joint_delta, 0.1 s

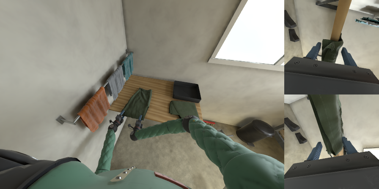R joints 49 6 -121 77 -25 -95 37, 660 109 767, 98 -11 -18, 17 -2 98, 66. L joints -10 0 12 88 94 -24 -6, 689 311 768, 96 -21 -18, 17 -3 98, 68. Torso joints 933. Base. Head 9 46. Camera 140 15 1693, 69 10 -72, 15 -99 0

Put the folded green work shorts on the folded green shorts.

R504504501517500490494491 L491508491515499509513489 B500500500 E500500
